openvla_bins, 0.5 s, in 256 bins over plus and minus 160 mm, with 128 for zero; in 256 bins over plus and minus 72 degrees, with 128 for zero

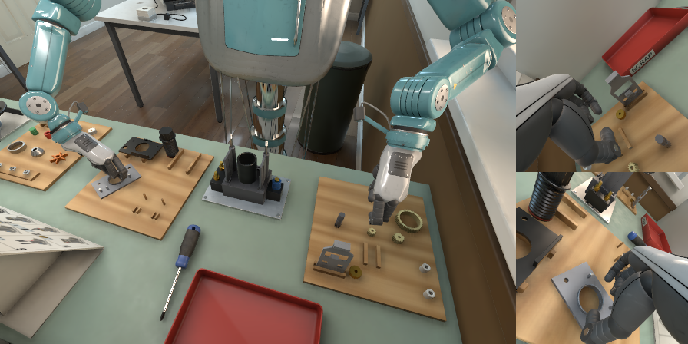R -402 8 708, -1 67 74, 90 34 -29, 32, tips 16 14 109, 16 80 109, 6 43 74. L 226 76 507, -1 67 74, 28 -71 65, 15, tips 18 -26 106, 17 -68 107, 6 -43 74. Base. Camera 567, 1 -67 -74

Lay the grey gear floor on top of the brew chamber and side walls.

128 137 138 128 128 128 85 128 128 128 128 128 128 128 128 128 128 128 128 128 128 128 39 128 128 128 128 128 128 128 128 128 128 128 128
